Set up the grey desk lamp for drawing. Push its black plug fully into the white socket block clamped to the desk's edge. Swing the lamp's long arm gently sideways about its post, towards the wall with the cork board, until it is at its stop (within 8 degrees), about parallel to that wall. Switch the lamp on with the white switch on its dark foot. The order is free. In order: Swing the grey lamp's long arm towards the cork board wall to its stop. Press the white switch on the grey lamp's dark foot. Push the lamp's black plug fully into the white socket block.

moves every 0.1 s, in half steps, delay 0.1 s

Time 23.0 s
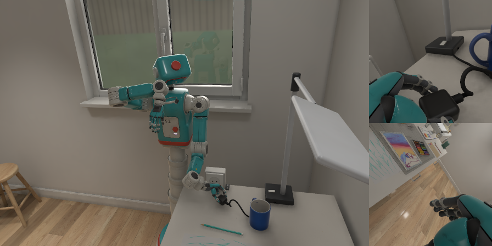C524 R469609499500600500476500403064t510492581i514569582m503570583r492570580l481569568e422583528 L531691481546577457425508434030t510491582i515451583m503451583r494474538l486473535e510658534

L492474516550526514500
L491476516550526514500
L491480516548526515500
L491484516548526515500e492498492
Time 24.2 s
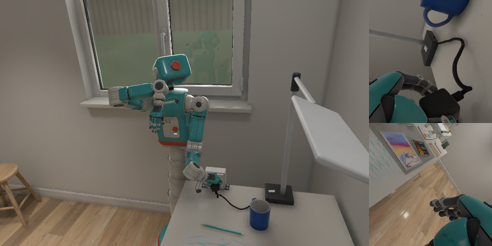C524 R469609499500600500476500403064t510492581i514569582m503570583r492570580l481569568e422583528 L525684492515590541401513506030t511491582i515451583m503451583r494473537l486472534e504656533

L491508516544524513500e490492484
L490506512534518511500e494492486
L492506510524512507500e496492490
L496502506512506504500t498468488r499499499
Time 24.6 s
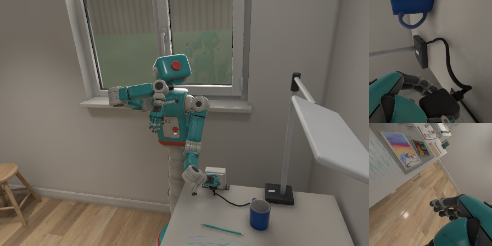C524 R469609499500600500476500403064t510492581i514569582m503570583r492570580l481569568e422583528 L523685495516576563403501523030t511491582i514450583m503451583r494473537l486472534e501655531

L498498504504502502500
hold
hold
hold
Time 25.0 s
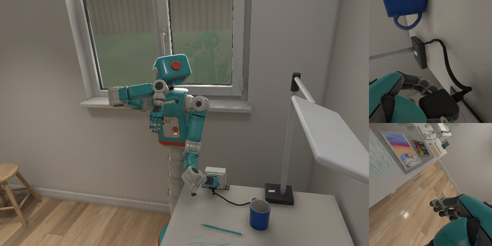C524 R469609499500600500476500403064t510492581i514569582m503570583r492570580l481569568e422583528 L523685495516573566403499525030t509491582i514451583m503451583r493472537l486472534e501654530

L502506510500496504500
L504514516500492508500
L505518518500488510500
L504516516500488510500
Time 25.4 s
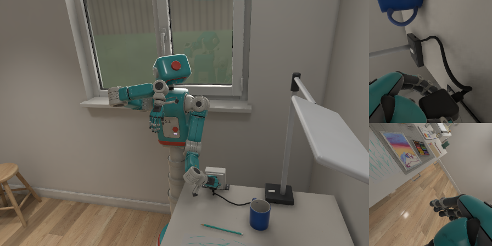C524 R469609499500600500476500403064t510492581i514569582m503570583r492570580l481569568e422583528 L523688497511574566402496521030t509491582i514451583m503451583r493472537l486472534e501655531

L504510512
hold
hold
hold
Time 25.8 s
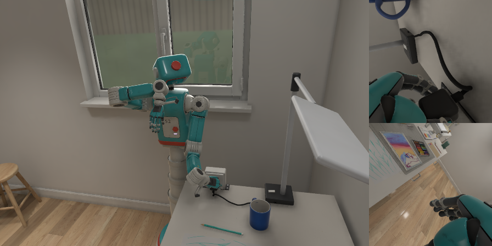C524 R469609499500600500476500403064t510492581i514569582m503570583r492570580l481569568e422583528 L524690498506574567402493517030t508491582i514451583m503451583r493472537l486472534e502655531

L498498510
L501496518
L503496520
L505498520
L505502526
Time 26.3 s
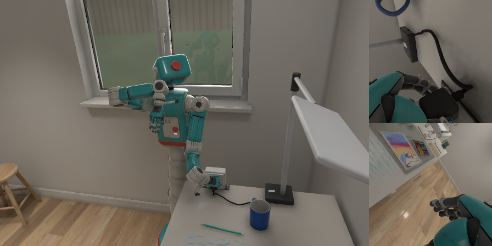C524 R469609499500600500476500403064t510492581i514569582m503570583r492570580l481569568e422583528 L524689500506574567402493517030t510491582i515451583m503451583r493472537l486472534e502656533

L505504528
L505502526t501467487
hold
L505504520
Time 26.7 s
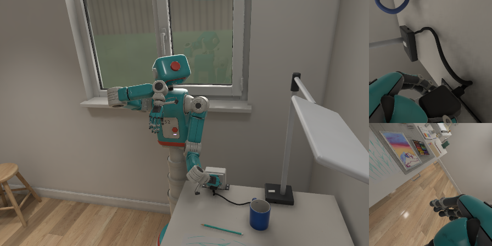C524 R469609499500600500476500403064t510492581i514569582m503570583r492570580l481569568e422582528 L525689501506575566402493517030t515492582i515452582m504452582r493472537l486472534e502657536

hold
Lt496467488m500514495
L502504514
L500504506
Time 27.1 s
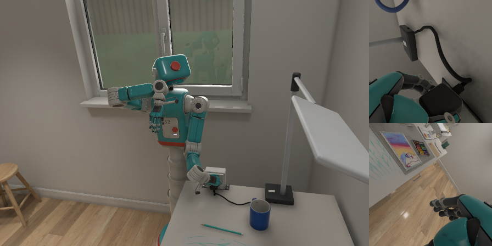C524 R469609499500600500476500403064t510492581i514569582m503570583r492570580l481569568e422582528 L525689502506575566402493517030t519492582i515451582m504453582r493472537l486472534e502657537

L498504498
L496504494
L498502492
hold
